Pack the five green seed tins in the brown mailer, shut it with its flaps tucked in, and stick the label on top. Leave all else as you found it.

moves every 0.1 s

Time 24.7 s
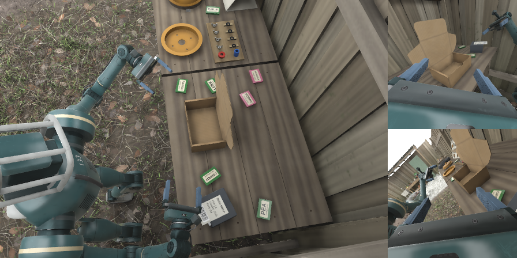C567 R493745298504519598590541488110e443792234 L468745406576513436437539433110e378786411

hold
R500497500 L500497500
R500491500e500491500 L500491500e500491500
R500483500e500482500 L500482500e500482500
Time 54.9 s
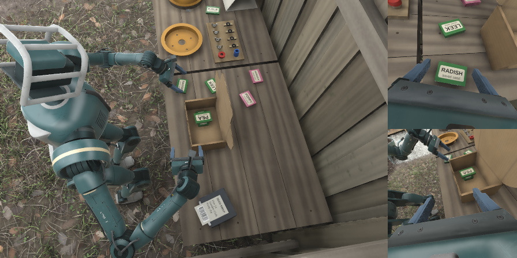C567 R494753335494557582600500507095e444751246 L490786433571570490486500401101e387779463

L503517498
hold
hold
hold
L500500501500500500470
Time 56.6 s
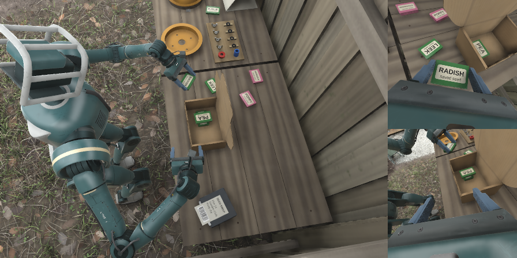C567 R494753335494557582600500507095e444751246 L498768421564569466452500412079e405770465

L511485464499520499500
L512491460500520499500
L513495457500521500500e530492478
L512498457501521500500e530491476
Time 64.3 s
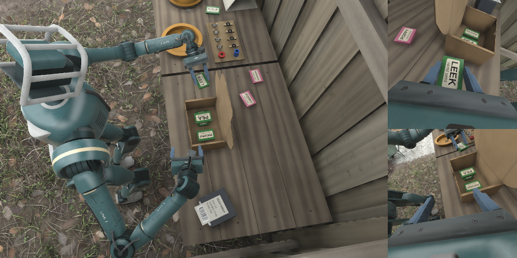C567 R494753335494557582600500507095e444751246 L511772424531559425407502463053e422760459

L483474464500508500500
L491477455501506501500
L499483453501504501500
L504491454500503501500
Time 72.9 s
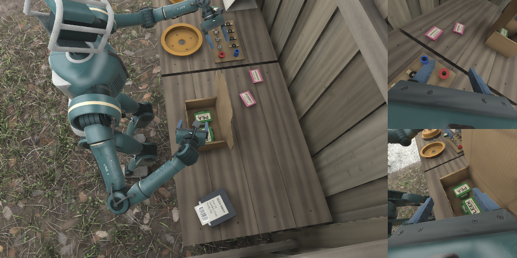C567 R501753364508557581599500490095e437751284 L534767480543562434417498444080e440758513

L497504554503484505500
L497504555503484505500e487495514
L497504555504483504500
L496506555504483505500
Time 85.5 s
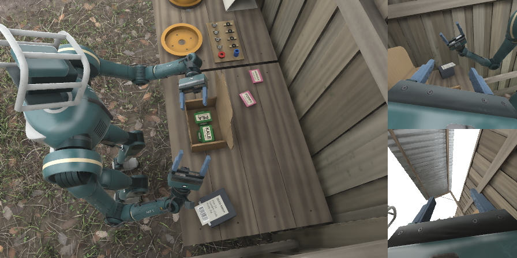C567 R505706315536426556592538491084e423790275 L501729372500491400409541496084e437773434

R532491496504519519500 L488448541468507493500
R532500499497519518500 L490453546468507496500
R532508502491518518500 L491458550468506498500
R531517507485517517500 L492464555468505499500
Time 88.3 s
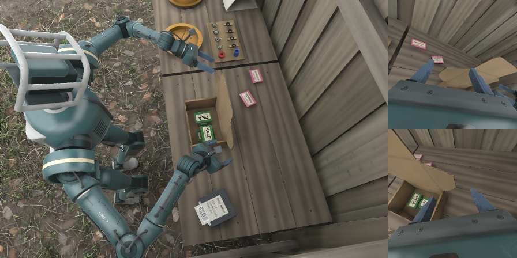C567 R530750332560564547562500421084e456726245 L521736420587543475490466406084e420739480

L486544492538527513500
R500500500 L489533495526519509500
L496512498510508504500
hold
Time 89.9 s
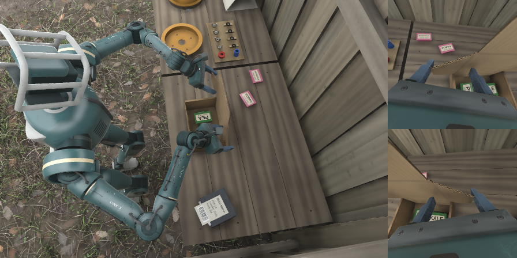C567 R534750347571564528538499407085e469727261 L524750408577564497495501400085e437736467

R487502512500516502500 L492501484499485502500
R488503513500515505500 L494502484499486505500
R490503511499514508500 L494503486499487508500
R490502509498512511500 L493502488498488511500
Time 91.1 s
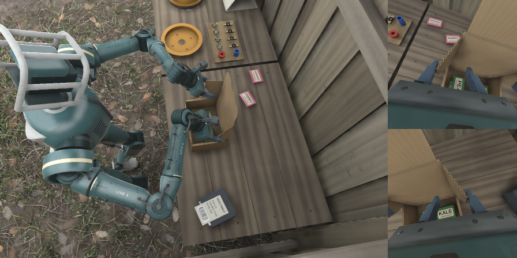C567 R528751352567574507511500401057e476725276 L520750401566574515522500402062e448734454

R500501501500499500460 L501501500500501500460
R500501500500500500460 L500501500500501500460
R500501500500500500460 L500500500500500500460
R500501501500500500465 L500500500500500500461
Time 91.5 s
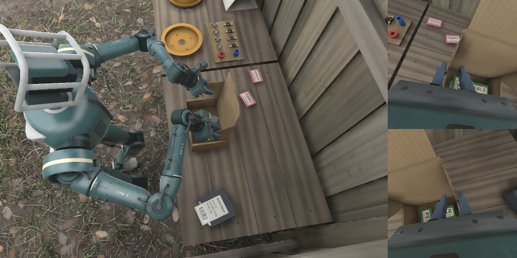C567 R528751352567574507511500401021e476725276 L520750401566574514521500402026e448734455

hold
hold
L501501500
hold
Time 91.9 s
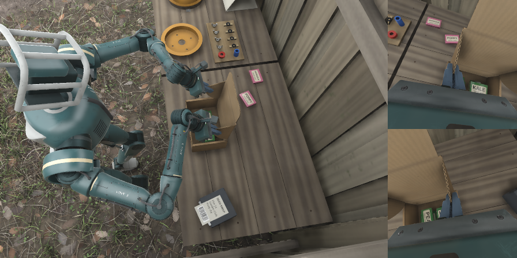C567 R528751352567574508512500401002e476725276 L520750400566574514520500402002e448734455

hold
R496503498501501494500 L496503501501499494500
R491506497502501486500 L490507500503499486500
R488508496502501482500 L487509500504499483500
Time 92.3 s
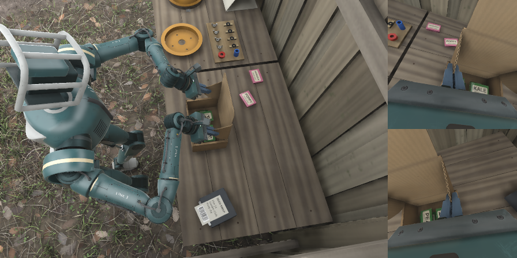C567 R525753352577564510512501401002e475727273 L517752400576563515520499402002e446737457

R488508496502501482500 L487509500504499482500
R489509496502501481500 L488510500504499482500
R489510496502502481500 L489511500504499482500
R490510496503502481500 L490512500504498481500
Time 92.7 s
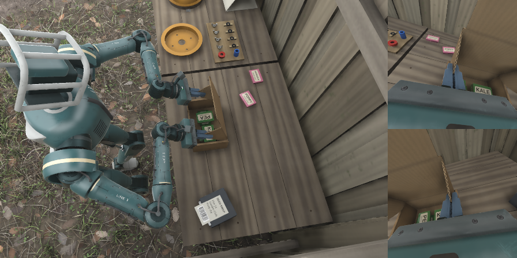C567 R519757351591539512513502401002e472734269 L512756399591539517519497402002e441743461

R491511497503501481500 L490513501504498482500
R492512497503501481500 L491514501504498482500
R492513497503502481500 L491515501504498482500
R493513497503502481500 L493515501505498482500
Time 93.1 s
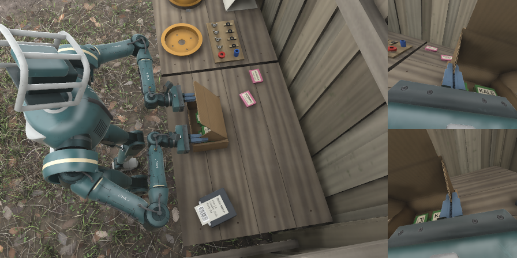C567 R516762350598511514513503401002e469743269 L508761398598511518519495402002e436751462

R494513498503501482500 L494515501505498482500
R496509498502501488500 L496511501503498488500
hold
hold
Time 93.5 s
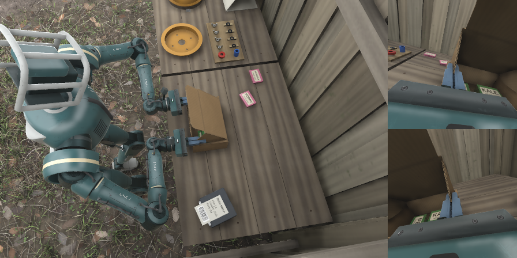C567 R514766350599497514514504401002e468749270 L506765398598497518518495402002e434756461

L500501502501498500526
hold
hold
hold
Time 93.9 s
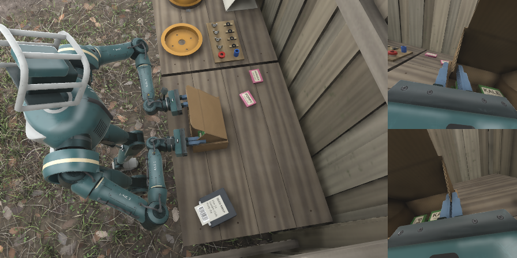C567 R514765350599498513513504401002e468749270 L506765399598497519519496402026e434756460

hold
hold
L499500500
L483500496499500506500
L462499491498500512500
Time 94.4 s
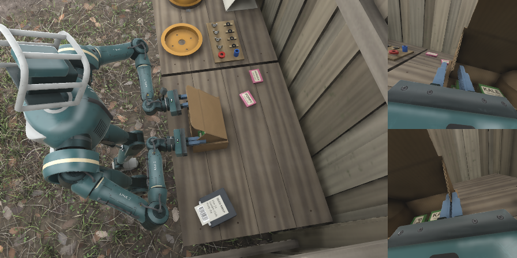C567 R514766350599498513513504401002e468749270 L503765398598500520520496402028e434756460

L460499484496503516500
L471501478494506519500
L484500472493508521500
L492496468493510521500
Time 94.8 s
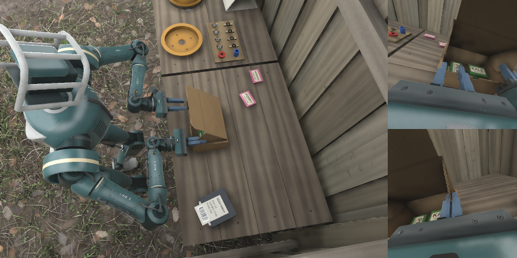C567 R514765350599498513513504401002e468749270 L490765389595529510513493401028e435758458

L495488471494510518500
L497480477497509514500
L498469483500507510500
L499460488502507507500
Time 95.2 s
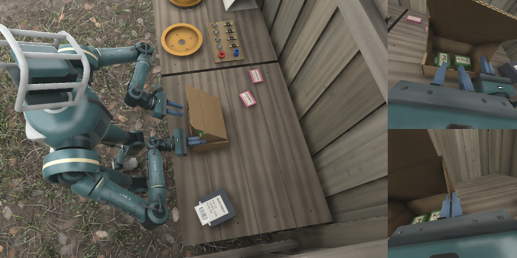C567 R514765350599498513513504401002e468749270 L489756378587549496501490401028e443753452

L499457492504507502500
L500459495505505498500
L502460497505504496500
L504461499505504495500
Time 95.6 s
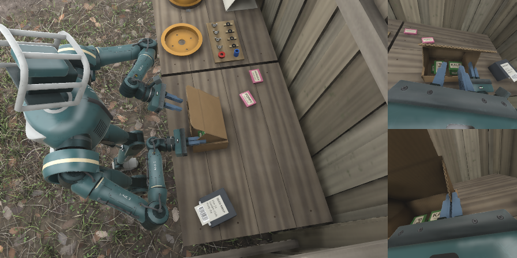C567 R514765350599498513513504401002e468749270 L489737376587549492492497400028e450741448

L511464503505502493500
L520469506504498493500
L528484509501493497500
L531502511498489502500
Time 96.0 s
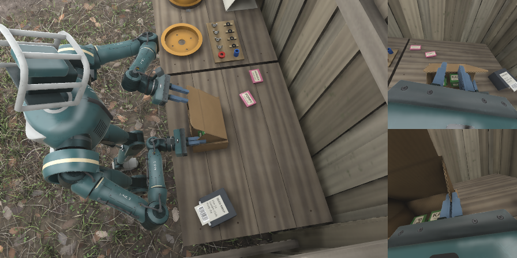C567 R514765350599498513513504401002e468749270 L497725378590543497495503400028e452733448

L520515509497490504500
L503521504498494503500
L490525500499497501500
L483527497500499499500
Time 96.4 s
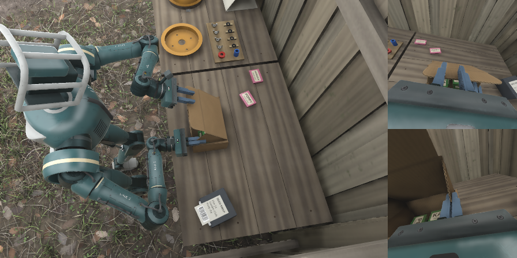C567 R514766350599498513513504401002e468749270 L500733380588546505506500400028e452736447

L486532498501500497500
L493535499501500494500
L501535500501501493500
R500498500501500499500 L508530502501501493500
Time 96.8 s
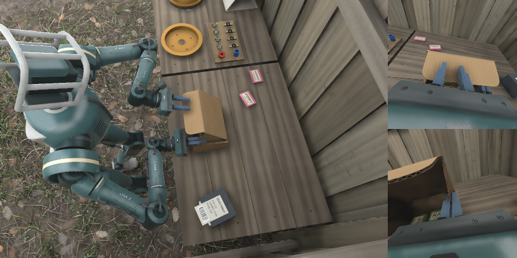C567 R514766350599498513513503401002e468749270 L497746380592538505506500400028e448744450

L503510501500500495500
L492488499
L491484498
L496493499
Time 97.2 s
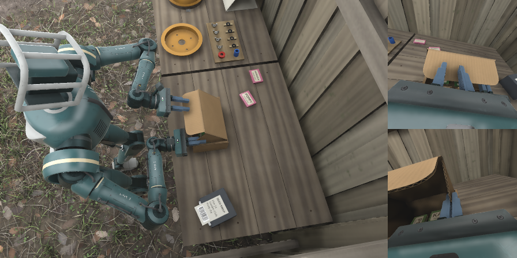C567 R514765350599497513513504401002e468749270 L495745379594534505506500400028e448744450

hold
hold
R500499501500500500540
R500499501500500500540
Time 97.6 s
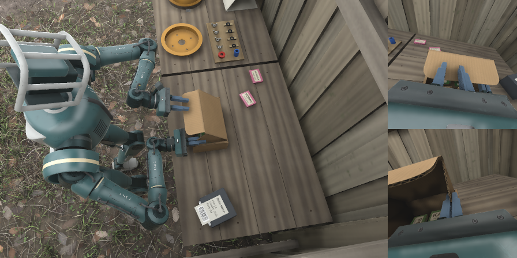C567 R514765350599497513513504401004e468749270 L495745379594534506506500400028e448744449

R499500500500500499540
R500501500500500500540
R500501500500500500540
R500500500500500500539
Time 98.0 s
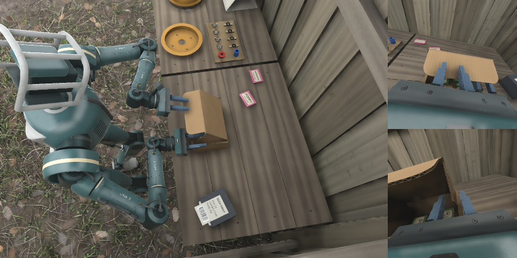C567 R514765350599497513513504401040e468749271 L495745379594534505506500400028e448744449

hold
hold
hold
hold
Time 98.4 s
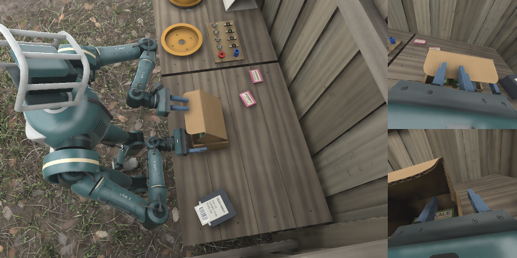C567 R514765350599497513513504401070e468749270 L495745379594534505506500400028e448744449

R499500500
R482500498499500506500
R460500494498500512500
R461501480500503509500
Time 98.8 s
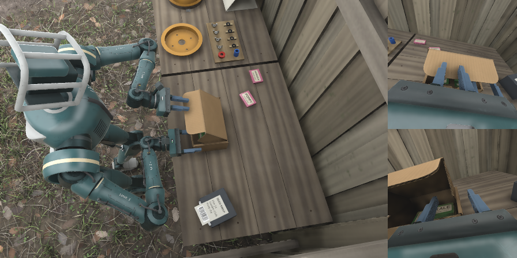C567 R505765348599506513513504401070e467750269 L495745379594534505506500400028e448744449

R477505465504506503500e487501478
R501506456506509501500
R523504456507512501500
R538501464507512505500
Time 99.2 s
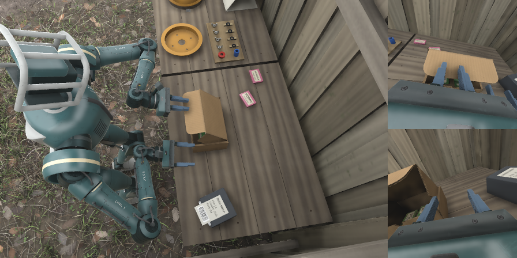C567 R505767331600509500499512401070e461748258 L495745379594534505506500400028e448744449

R546499475506510511500
R550497485505507516500e506478496
R552496491504505520500
R551497498503504523500
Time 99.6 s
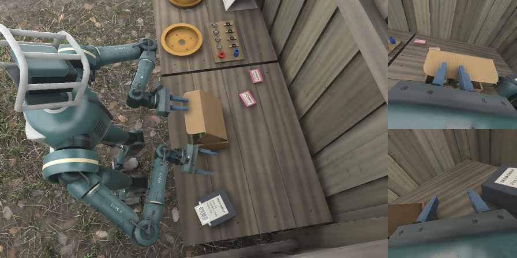C567 R526766323594531490484517403070e462740255 L495745379594534505506500400028e448744449

R548498505503501527500
R543498512502498529500
R536499518501495530500
R525501527500492531500
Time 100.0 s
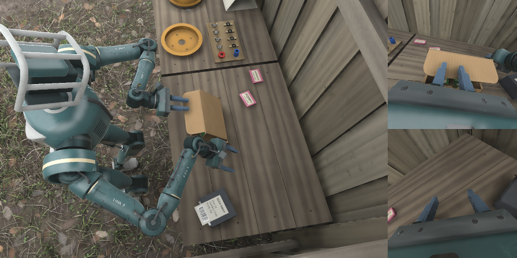C567 R546766327573568492479511403070e471732266 L495745379594534506506500400028e448744449

R515502534499490530500
R505503544498487527500
R496503552498486524500
R489502554498486519500
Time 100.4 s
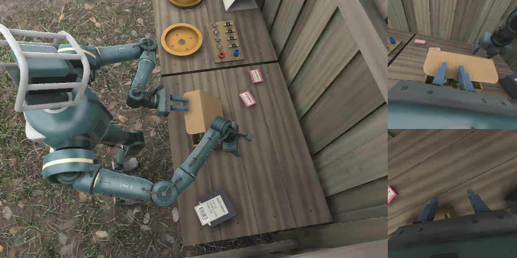C567 R549767346540592499494501400070e479726290 L495745379594534506506500400028e448744449

R487500554498487514500
R486499553499489509500
R486499552500491506500
R490510541500493503500
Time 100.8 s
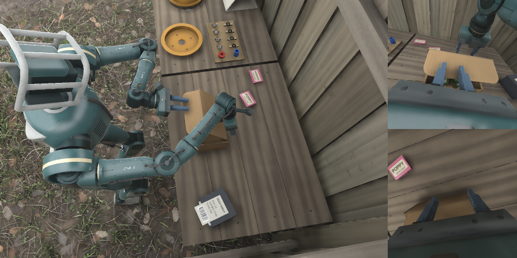C567 R543766370524597502512500401070e479723313 L495745379594534506506500400028e448744449

R493524529500495501500
R492527514
R488520503500499500500
R490512498
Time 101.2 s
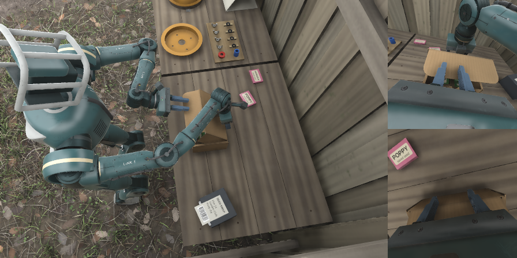C567 R539776377523597503516500401070e478728318 L495745379594534505506500400028e448744449

hold
hold
hold
R500501499500500498500e501498494 L502511500
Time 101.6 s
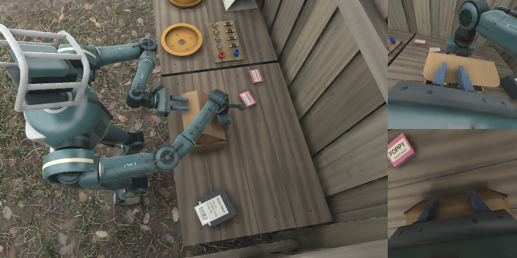C567 R537777377523597504516500401070e478729317 L495745379594534506506500400028e448744449

R501500499501500495500 L504520501
R501500499501500494500 L508522502
R501500499500500495500 L511520502
R501500500500500494500 L512524503500500500500
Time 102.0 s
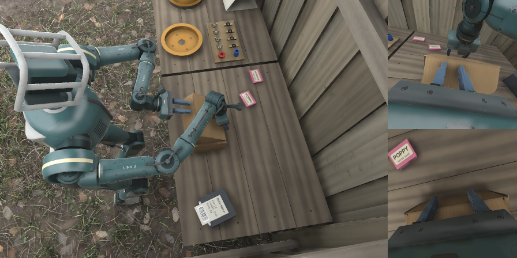C567 R538777377530595505516500401070e479729313 L498753380594534505506500400028e446747451

R501500500501500491500 L511529504
R501499500502499488500 L508528503
R501499500502499486500 L504523502
R501499499502499486500 L502518501
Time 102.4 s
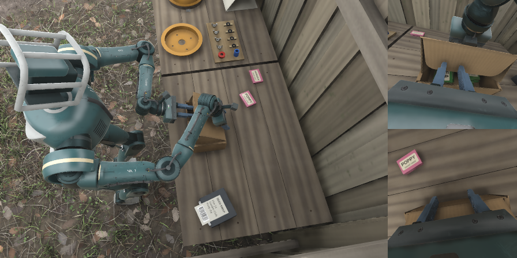C567 R538776377546589508516500401070e479730306 L500764381594534506506500400028e443752452

R501500499502500486500 L500513500
R501500499502500487500 L500506500
R501501500501499489500 L499502500
R501501500501500490500 L496500499
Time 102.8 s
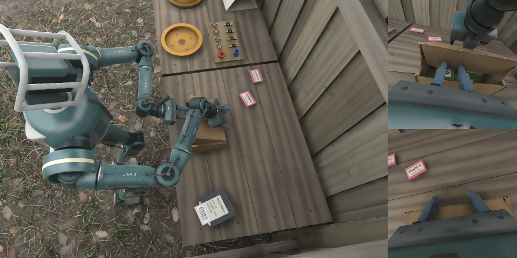C567 R539775377561579510516500401070e479732302 L499768380594534506506500400028e442754452

R501501500501500490500 L493498499
R501501500502499489500 L488497498
R501501500502499489500 L486496498
R501502499501500493500 L491497498
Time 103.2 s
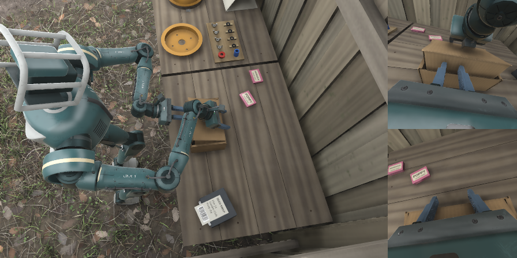C567 R539774378571569512516500401070e479734299 L494767380594534506506499400028e441755452

hold
hold
hold
R500481490501503501460 L492489498501503504500
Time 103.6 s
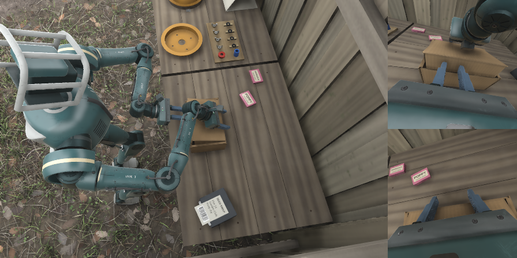C567 R539774377572569512516501401070e479734298 L493766379593535505505500400028e441755452

R498462482503507505500 L485479496501506508500
R492457479507514511500 L489474496500508511500
R485465480511521517500 L499476497500509512500
R483470480515522520500 L516485499500507510500
